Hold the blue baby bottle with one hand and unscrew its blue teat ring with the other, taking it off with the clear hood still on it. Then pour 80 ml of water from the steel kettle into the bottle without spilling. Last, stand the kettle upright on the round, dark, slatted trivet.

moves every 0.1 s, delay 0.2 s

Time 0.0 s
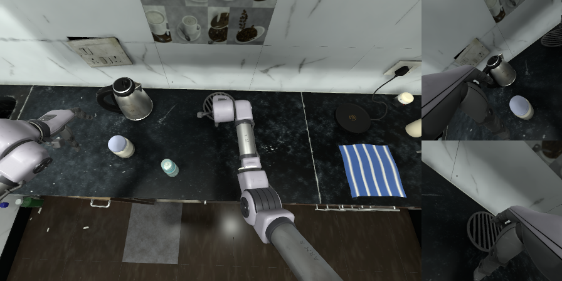C569 R503684353500600500503500600096t515488623i526605624m505606625r484606622l460602603e530633251 L386642311500600500497500400096t515512623i526395624m505394625r484394622l460398603e356590209

hold
B497503505
B490512519
B480522537
B470532552
B465537560
B463538563
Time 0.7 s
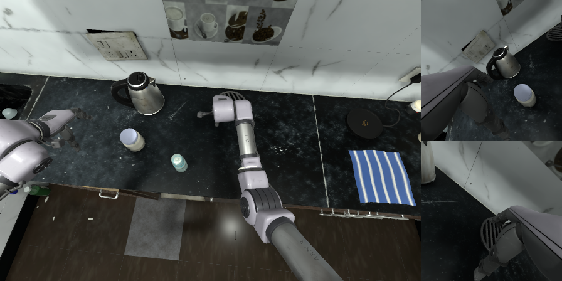C569 R503685352500600500501500600096t515488623i526605624m505606625r484606622l460602603e535634251 L387643307500600500499500400096t515512623i526395624m505394625r484394622l460398603e361591208

B466535559
B471530550
B480521535
B491510518
hold
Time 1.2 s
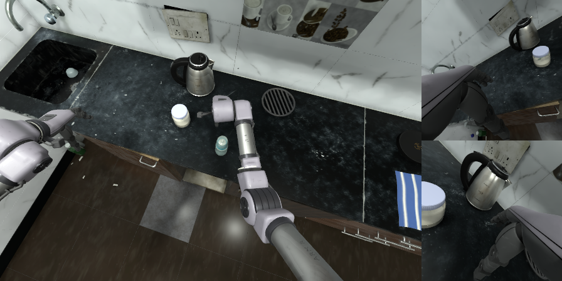C569 R503686357500600500502500600096t515488623i526605624m505606625r484606622l460602603e533634256 L387643313500600500498500400096t515512623i526395624m505394625r484394622l460398603e360592214

hold
hold
hold
hold
hold
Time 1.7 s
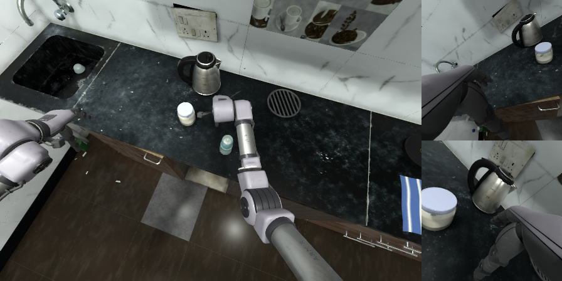C569 R506685356500600500503500600096t515488623i526605624m505606625r484606622l460602603e533634254 L389643314500600500497500400096t515512623i526395624m505394625r484394622l460398603e360591212

hold
R500501500 L500501500
R500506500e500506500 L500506500e500506500
R500511500e500512500 L500511500e499508500
R500513499e500514500 L500513500e499511501
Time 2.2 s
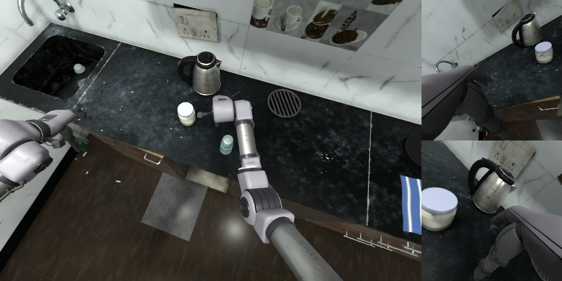C569 R506685356500600500503500600096t515488623i526605624m505606625r484606622l460602603e533634254 L390643314500600500497500400096t515512623i526395624m505394625r484394622l460398603e360592212

R500509500e500510500 L500509500e500509500
Le499503501
hold
L500500500
hold
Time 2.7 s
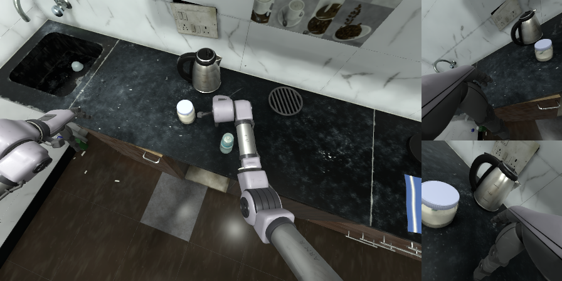C569 R503685355500600500501500600096t515488623i526605624m505606625r484606622l460602603e533634254 L388642310500600500499500400096t515512623i526395624m505394625r484394622l460398603e360591207

hold
R506501503502503499500 L501502500500500499500
R513501507504507497500 L503503499500500498500
R522502511507512494500 L505505499500500497500
R530501516512515492500 L506506499499500495500
R538497519516517491500 L509508499499499494500
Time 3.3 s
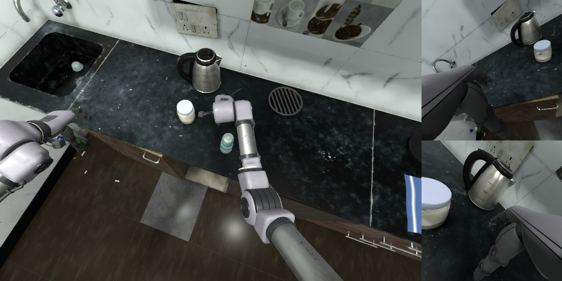C569 R507685358503600504508496600096t515488623i526605624m505606625r484606622l460602603e533634254 L389643309502600500499500400096t515512623i526395624m505394625r484394622l460398603e360591207

R542493522520518491500 L511510499500499493500
R542486523523515491500 L515512500500500491500
R538481522524512491500 L516512500499500490500
R534477520525508492500 L520512500499500490500
R528474519526504492500 L522513500500501489500
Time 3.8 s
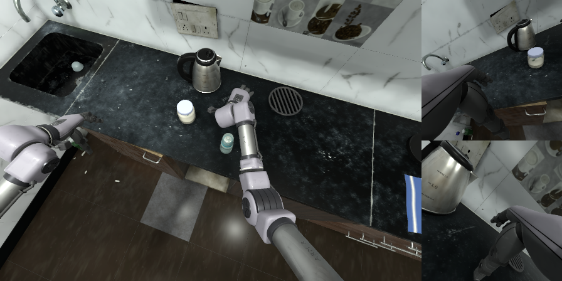C569 R529681370523591534533460585096t515488623i526605624m505606625r484606622l460602603e534634254 L395649309516599499500499400096t515512623i526395624m505394625r484394622l460398603e365602206

R522473516524500493500 L524511501500502489500
R516470516523495494500 L524510501500502489500
R511471514520492495500 L525509502500501489500
R505474511518490495500 L525509502500501489500
R504478507515489495500 L524509503500502489500
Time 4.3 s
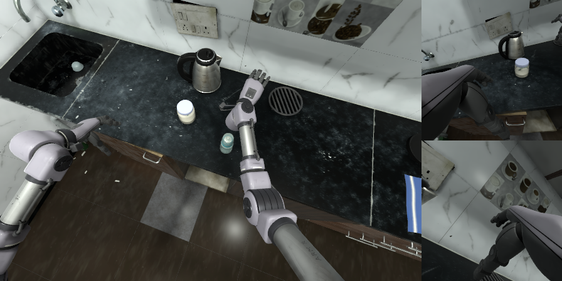C569 R542665382531564570527423558096t515488623i526605624m505606625r484606622l460602603e535634254 L409655310536593498497499400096t515512623i526395624m505394625r484394622l460398603e374617206

R506481502511489495500 L523509503500501489500
R514487494509492494500 L523510503500501489500
R522490487509494493500 L523511504500501488500
R526490482510496492500 L523511504500501488500
R526488478510497491500 L524512504500501488500
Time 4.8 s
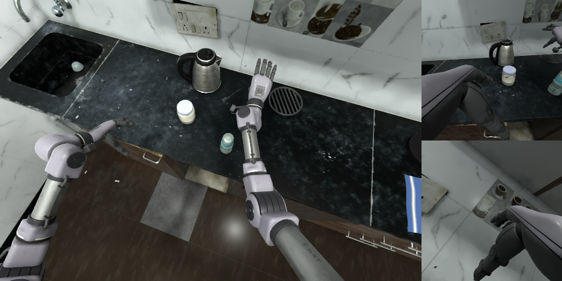C569 R546654383521543588510410542096t515488623i526605624m505606625r484606622l460602603e537636252 L423660312555584497495500400096t515512623i526395624m505394625r484394622l460398603e385630207

R520487475509495491500 L524512504499500488500
R514488475509493490500 L523512505499500488500
R505489474508490490500 L524512505499500488500
R497490474506488490500 L525511504500500488500
R489495474503486490500 L524509504500500488500
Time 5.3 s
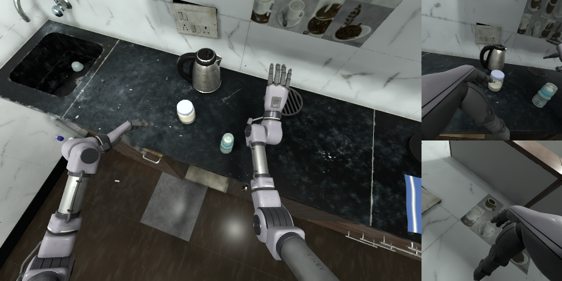C569 R557647371517525595490404527096t515488623i526605624m505606625r484606622l460602603e543643242 L436665315573568496494501400096t515512623i526395624m505394625r484394622l460398603e397639210

R483500473501483489500 L524508505500500488500
R478506472498482489500 L524508505500500489500
R475512471495482489500 L525509504500499490500
R472519469492481490500 L525510504500499490500
R470523468489481490500 L525510505500500490500
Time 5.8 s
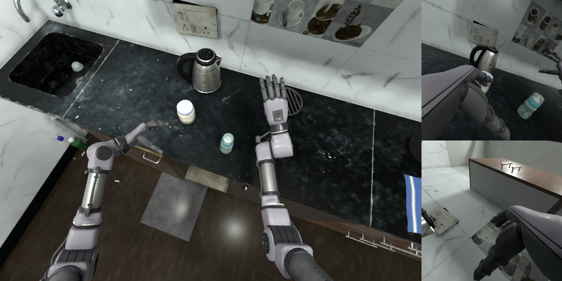C569 R548647356494523597465409520096t515488623i526605624m505606625r484606622l460602603e550649229 L450670317586551497494503400096t515512623i526395624m505394625r484394622l460398603e409645213

R468521470488481490500 L524510505500500491500
R465516472489481492500 L524510505500499492500
R462504478490481494500 L524510504501499492500
R456494481490479495500 L525511504501499492500
R456488484489479495500 L525511503500499493500
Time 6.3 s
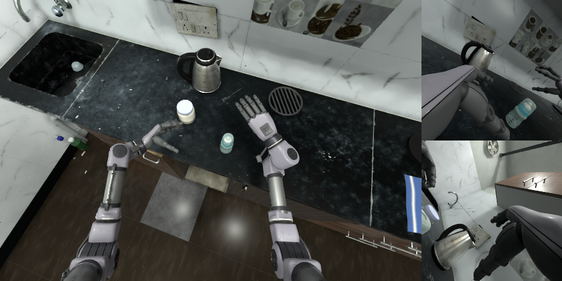C569 R530658339469545584442421521096t515488623i526605624m505606625r484606622l460602603e556651218 L464675320594535498496504400096t515512623i526395624m505394625r484394622l460398603e421649216

R457487484487480494500 L525510503500499493500
R462492484483483492500 L526509502500499493500
R470499484480488490500 L526508502500499494500
R480503486478493488500 L526507501500499494500
R488507489477498486500 L526506501500499494500
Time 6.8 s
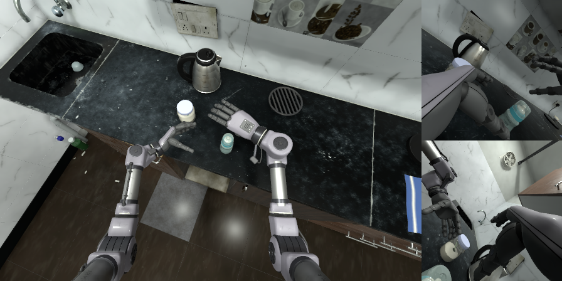C569 R507655329454569556426435518096t515488623i526605624m505606625r484606622l460602603e555650223 L479680322598521500498506400096t515512623i526395624m505394625r484394622l460398603e432650219

R498508492477504486500 L525505501500499494500
R505508494477509486500 L524505501500500495500
R510507497478513486500 L521504500500500496500
R514505500480516487500 L518502500500499496500
R515503500484517489500 L514501500500499497500
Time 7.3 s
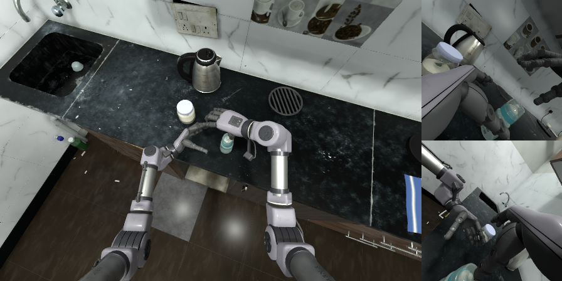C569 R506660322478595522415470544096t515488623i526605624m505606625r484606622l460602603e552649230 L493682323599510501500506400096t515512623i526395624m505394625r484394622l460398603e442651223

R515501500487517490500 L511502499500500498500
R512500501491514493500 L508501499500500498500
R508499501495509496500 L505500500
L503501500
hold
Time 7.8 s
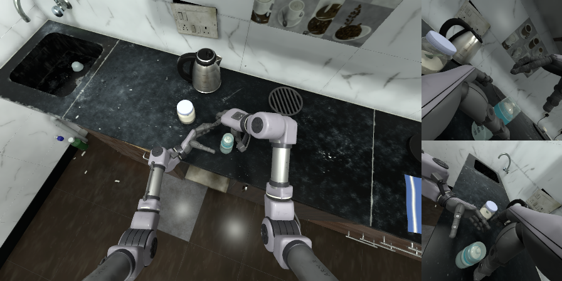C569 R514662322499600501429498571096t515488623i526605624m505606625r484606622l460602603e549647235 L499683323600505502501506400096t515512623i526395624m505394625r484394622l460398603e447650224

R500500500500500500500
hold
Rt500502501i500499501m500498500r500498500l500499501
R500501500t500505501i500495501m500495500r500495500l501496502 L503503499
R500503500t500508501i499492501m500492500r501492500l501494503 L507508499
R500504500t500510501i499491500m500490500r501490500l502493503 L514513499
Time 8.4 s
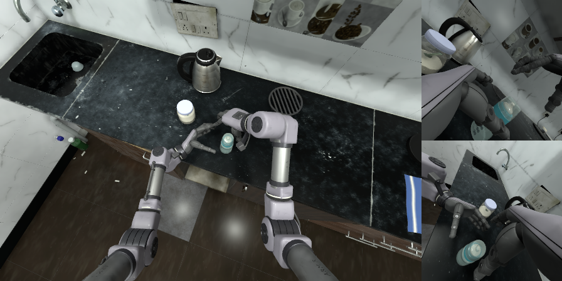C569 R515662322500600500431500572096t515489623i526604625m505605625r484605622l460601604e549646236 L500683323600505502501506400096t515512623i526395624m505394625r484394622l460398603e447650224

R500505500t500510500i499494499m500489500r501489500l501494503 L519517499
R500505500t500505500m500495500r500495500l501494502 L522518499
R500505499t500504500i500501499m500495500r500495500l501495502 L523517499
R500505499t500503500i500498500m500497500l500498501 L522513500
R501505500t500505500i500499500m500499500l500499501 L520508500499501501500
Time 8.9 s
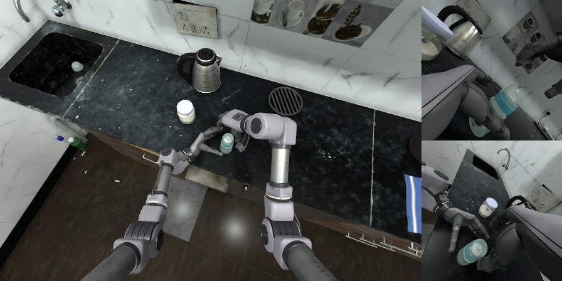C569 R515664322500600500431500572076t515502624i525592626m505593625r485592622l463591608e549647235 L509691323600505502501506400096t515512623i526395624m505394625r484394622l460398603e451649230

R500506500t500515500i500493500m500497500 L519505499
R500506499t499500500i500499500m500499500 L518504499500500500500
R500506499t500497500i500499500 L516504500
R500505500 L513503501
R500504500 L510502500
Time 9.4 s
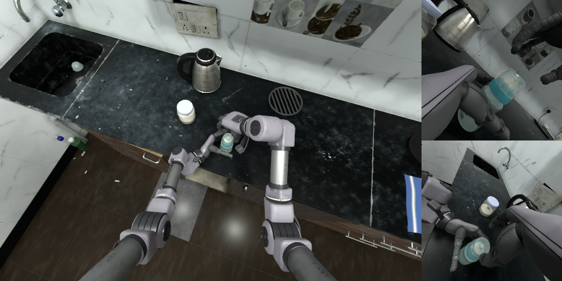C569 R515667321500600500431500572064t515510625i524588626m505589625r485590622l463590609e549647234 L520695322600505501501506400096t515512623i526395624m505394625r484394622l460398603e456646236

R500503500 L506501500
L502501500
hold
L500500500
hold
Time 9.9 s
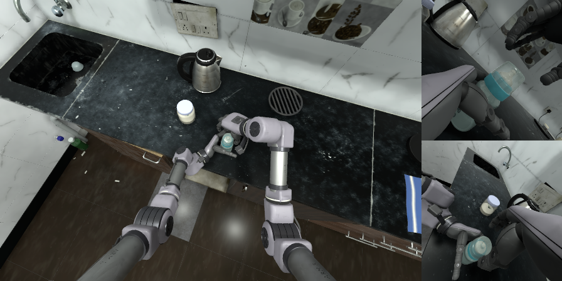C569 R515669322500600500431500572069t515505625i524589626m505589625r485590622l463590609e549647233 L523696323600505501501506400096t515512623i526395624m505394625r484394622l460398603e458644240

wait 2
Li500499500m500513501r501509501l502508504
Li499511503m500515501r501514503l502511505
Li499514504m500513501r501514502l502511505
Li499514503m500514499r501514501l502508503
Li499515502m500514499r501514500l501505502
Li499515501m500514498r501514500l500502500
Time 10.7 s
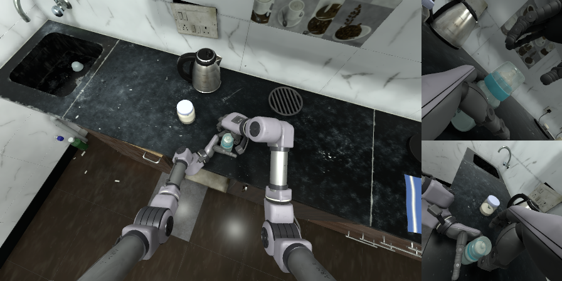C569 R515669322500600500431500572069t515505625i524589626m505589625r485590622l463590609e549647233 L524696323600505501501506400090t515512623i525407628m505408626r485408624l463409608e458644240

Li499515500m500514497r501514499l500501500
Li499515499m500513496r501514498l500498499
Li499515499m500513496r501514497l499495498
Li499514498m500512495r501513496l499495499
Li499514497m500512494r501513496l499495498
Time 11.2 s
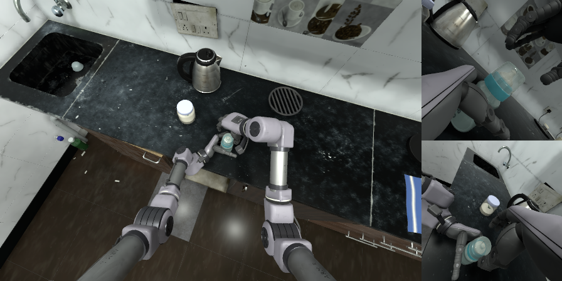C569 R515669322500600500431500572069t515505625i524589626m505589625r485590622l463590609e549647233 L524696323600505501501506400067t515512623i523429629m505431622r487430623l464415610e458644240

Li499514496m500512494r501513495
Li499514495m500511493r501512494l500502500
Li499514495m500510493r501512494l501506501
Li499513494m500510492r501511493l502507502
Li499513494m500510492r501511493l501507501
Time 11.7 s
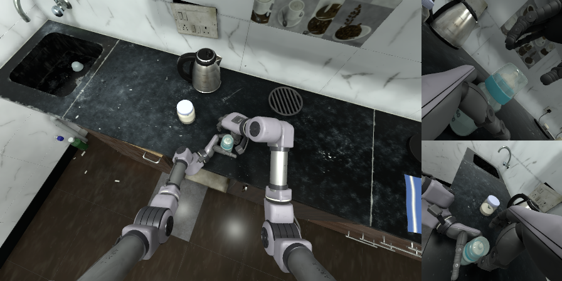C569 R515669322500600500431500572069t515505625i524589626m505589625r485590622l463590609e549647233 L524696323600505501501506400052t515514622i521447625m505449613r489450615l463411609e458644240

Li499513493m500509491r501511492l501505500
hold
hold
hold
hold
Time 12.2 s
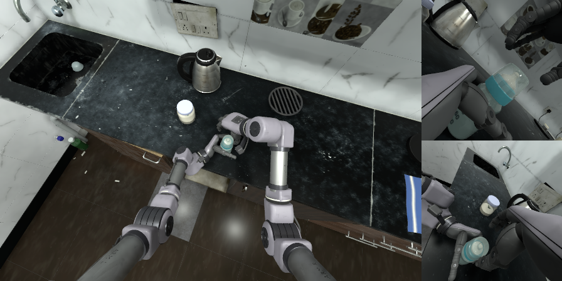C569 R515669322500600500431500572069t515505625i524589626m505589625r485590622l463590609e549647233 L524696323600505501501506400051t517519620i520455621m505453610r489455612l465420610e458644240

R500504499
R500508498500500499500
R500513497
R500517497
R500519497
R500519498
R500518499
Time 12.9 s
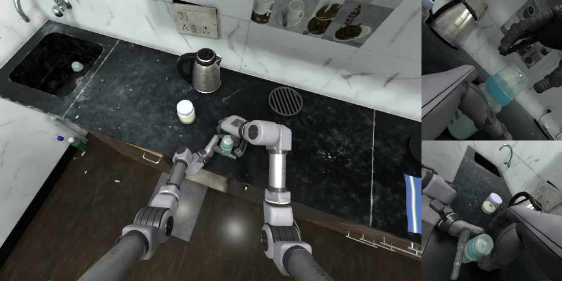C569 R515674321501600500431500572069t515505625i524589626m505589625r485590622l463590609e549648231 L524696323600505501501506400051t517519620i520455621m505453610r489455612l465420610e458644240

R500518499
R500516500
R500513500
R500509500
R500506500
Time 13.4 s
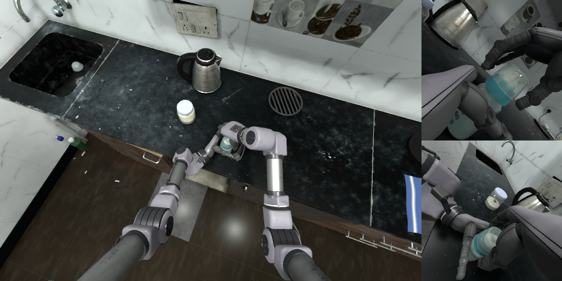C569 R515684320501600500431500572069t515505625i524589626m505589625r485590622l463590609e550649228 L524696323600505501501506400051t517520620i520455621m505453610r489455612l465420610e458644240

hold
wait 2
Rt500501500m500498500r500498500l501497501
Rt500505500i500497500m500495500r500495500l501493501
Rt500508500i499493500m500491500r501492500l502491500
Rt500510500i499490500m500489500r501490500l502490500
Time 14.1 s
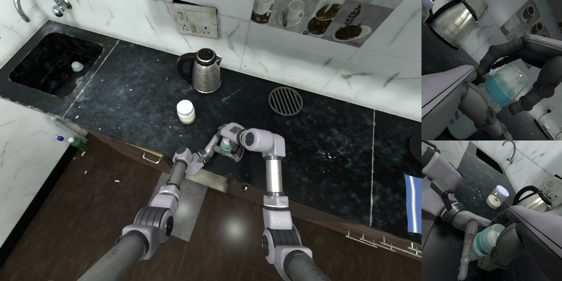C569 R515687320501600500431500572069t515505625i524589626m505588625r485589622l463588609e550649227 L524696323600505501501506400051t517520620i520455621m505453610r489455612l465420610e458644240

Rt500511500i499490500m500489500r501489500l502491499
Rt500510500i499490500m500489500r501489500l502491500
Rt500497500i499490500m500490500r501489500l502491500
Rt500500499i500498500m500500499r500495500l501497500
Rt501514498i500494499m500499499
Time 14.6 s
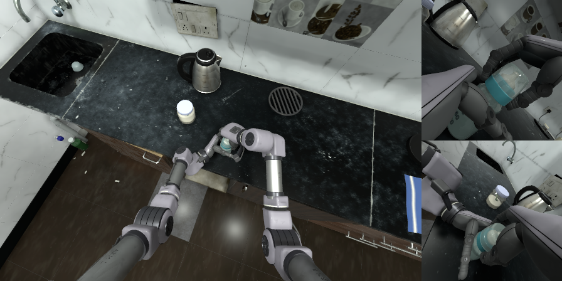C569 R515687320501600500431500572046t515515625i523576626m505574626r487573622l467573609e550649227 L523696323600505501501506400051t517519620i520455621m505453610r489455612l465420610e458644240

Rt502530494i499490497m500498498
Rt503537491i499483496m500493498
Rt503534491m500491498
Rt503534490i498478495m500488497r500497500l501497500
hold
Rt504534490
hold
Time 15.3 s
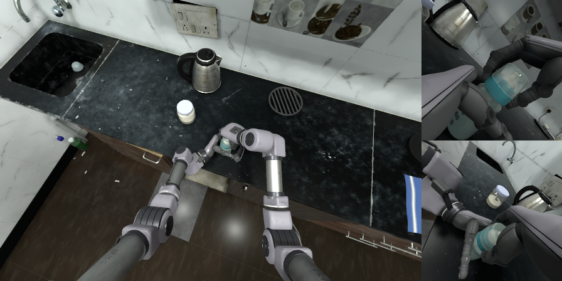C569 R515687320501600500431501572043t514517624i523576626m505574625r487569622l467570609e550649227 L523696323600505501501506400051t517520620i520455621m505453610r489456612l465420610e458644240

R499500500500495500500
R499500500500489500500
R499500501500484501500
R499500500500479501500
R499500500500474500500 Ll501505500
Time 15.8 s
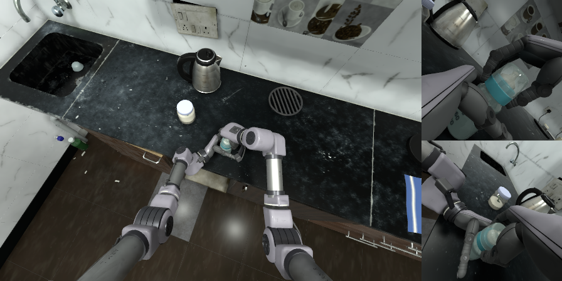C569 R515687320501600500426501567043t516517624i523576626m505573625r487567622l468568609e551649229 L523696323600505501501506400051t517520620i520455620m505453610r489456612l465420610e458644240

R498500499500471500500t497534490
R499500499500468500500
R499500498499464500500t494534490i498477494 Lm500507494r501507494
R500500498499462500500 Lm500507493
R500500498499459500500 Lr501507494
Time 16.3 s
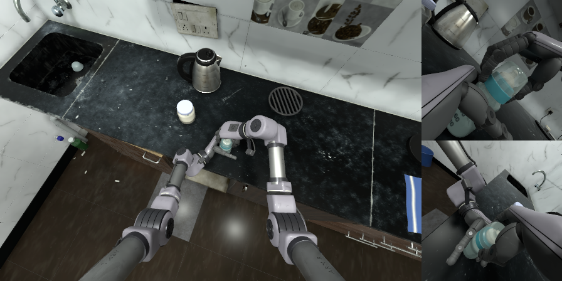C569 R515687321501600501403500526042t521517624i523577626m505572625r487567622l468568609e553645240 L524696323600505503503506400050t517520620i520456620m505454608r489457611l466425610e459644238

R501500499499459499500
R501500500500457499500
R501500500500455499500t505532491m500486497
R501500500500457499500
R501499500500472499500
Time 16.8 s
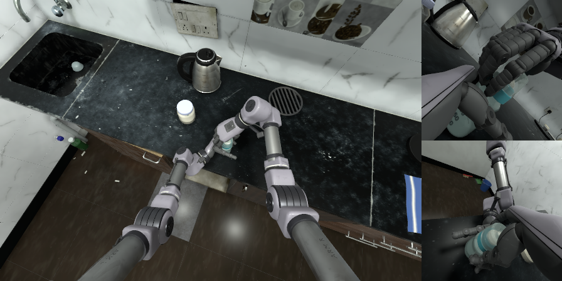C569 R514687320499600501412500453043t511518624i523576626m505575625r487567622l468568609e551634258 L524696323600505502501506400050t517520620i520455620m505454608r489458610l466425610e458644240

hold
hold
Rt506533490
R501500501500500499500t505525494i499483496m500490497
Rt501509499i500494499m500496499
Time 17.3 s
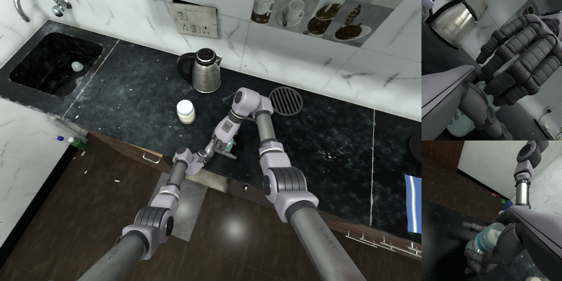C569 R514686320499600500438500422043t512518624i523576626m505575625r487567622l468568609e547625267 L524696323600505501501506400050t517519620i520455620m505454608r489458610l466425610e458644240

Rt499500500i500501500m500501500
Rt499499500r500501500l500501500
Rm500501500r500502500l500502500
Rt500499500i500501500
Rt500497500i500502500m500502500r500504500l499504500
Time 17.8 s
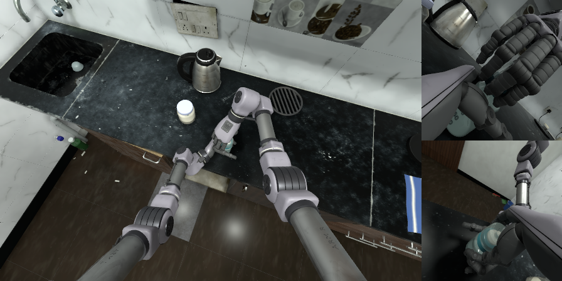C569 R514686320499600500438500421047t512516624i523578626m505577625r487567622l468568609e547625268 L524696323600505501501506400050t517519620i520455620m505455608r489458610l466425610e458644240

Rt501493500i501506500m500506500r499508500l498508500
Rt502494500i501507500m500509500r499511500l497512500
Rt503497500i500504500r499511500l498508500
R500500500500503500500i500500499m500502500l499506500
R500501500500519500500t501501500i500498500
R500501501500536500500i500498500
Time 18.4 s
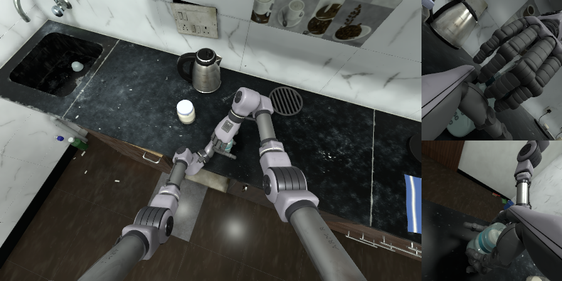C569 R514686320500600500438500422060t514510624i524585626m505585625r486581622l465581609e547625267 L523696323600505501501506400050t517519620i520455620m505455608r489458610l466425610e458644240

R501501500500544500500i500499500l500501500
R501500501500545500500
R501500501500545500500m500499500
R501500501500545500500
R501501500500545500500
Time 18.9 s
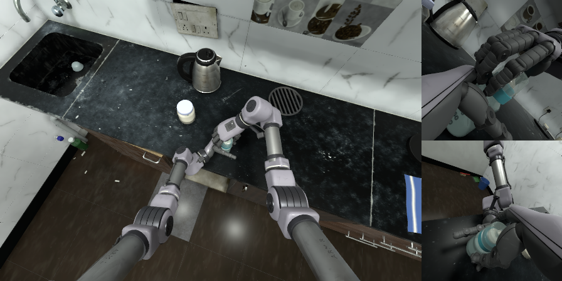C569 R515686320500600500404500473058t515510624i524583625m505584625r486583622l464583609e552637254 L523696323600505501501506400050t517519620i520455620m505455608r489458610l466425610e458644240

R502501500501544500500m500499500
R502500500501545500500
R501500500500542500500
R500500500500526500500
R500500500501509500500
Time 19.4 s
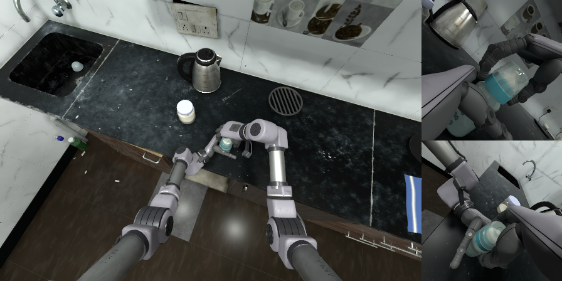C569 R516686321501600500416501555058t515510624i524583625m505583625r486583622l464583609e553648233 L524696323600505501501506400050t517519620i520455620m505455608r489458610l466425610e458644240

hold
hold
Rt500502500i500498500m500498500r500498500l500499500
Rt500505500i500495500m500495500r500495500l501495500
Rt500509500i499492500m500491500r501492500l502492500
Rt500511500i499490500m500489500r501490500l502490500
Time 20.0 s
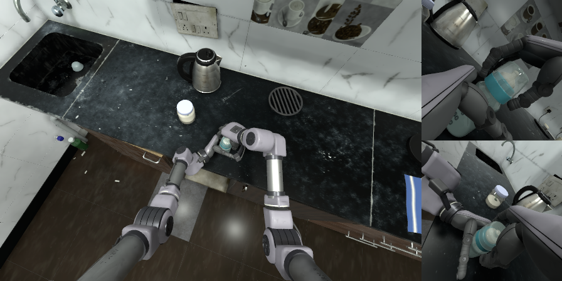C569 R516686321500600500431500572057t515511624i524583625m505583625r486582622l464583609e550649228 L523696323600505501501506400050t517519620i520455620m505455608r489458610l466425610e458644240

Rt500507500i500499500m500496500r500495500l501494500
R500500500t501510498i500494499m500500499l500498500
Rt502523495i499487498m500497498
Rt503532490i498481496m500493497
Rt503530491
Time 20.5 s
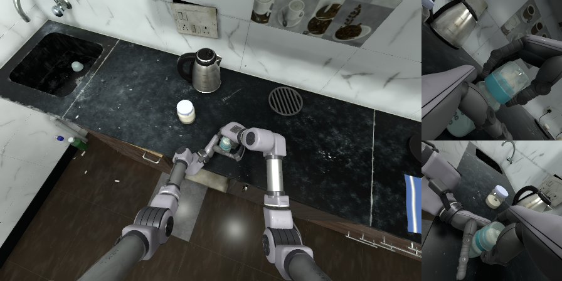C569 R516686321500600500431500572045t515517625i523579626m505575626r487573622l466573609e550649228 L524696323600505501501506400050t517519620i520455620m505455608r489458610l466425610e458644240

Rt504532490i498477495m500490497r500497500l500498500
R500499501500497500500m500490498l501497500
R499500501500481500500r500497500
R498500501500464500500
R499499501500456500500
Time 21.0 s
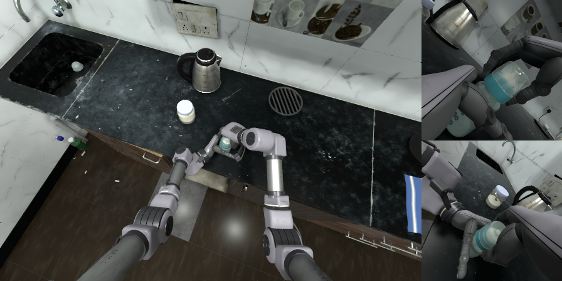C569 R516686321500600500430500571042t514520624i523579625m505574625r487571622l467572609e551649228 L523696323600505501501506400050t517519620i520455620m505455608r489458610l466425610e458644240

R498500500499454500500
R498500499499455500500
R498500499500455500500t505528492i498478496m500491498
R499500498500455499500t505527493i498479496
R499500498500456499500t505528492
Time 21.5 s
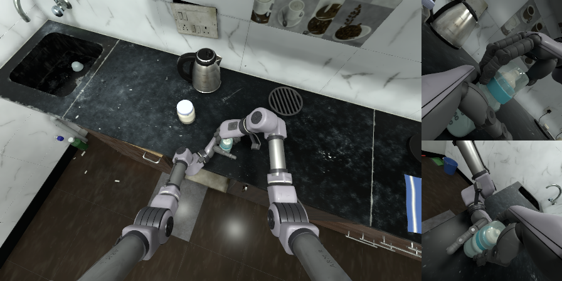C569 R515686321500600500400500501042t513520624i523579626m505574625r487570622l467571610e553641247 L524696323600505501501506400050t517519620i520455620m505455608r489458610l466425610e458644239

R499500498499455499500t505525493i498480496m500492498
R500500497499458499500t505529492i498479496m500491498
R500500498500474499500t506532490i498477495
R501501498500491499500
R501501498
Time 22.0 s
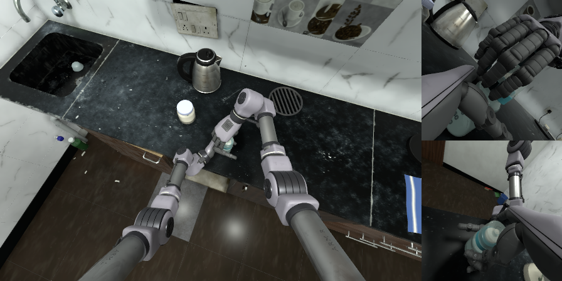C569 R514686321499600500432500427042t513519624i523578626m505574625r487570622l467571610e548626266 L524696323600505502501506400049t517519620i520456620m505455608r489458610l466425610e459644239

hold
R500500500500500500500
hold
hold
hold
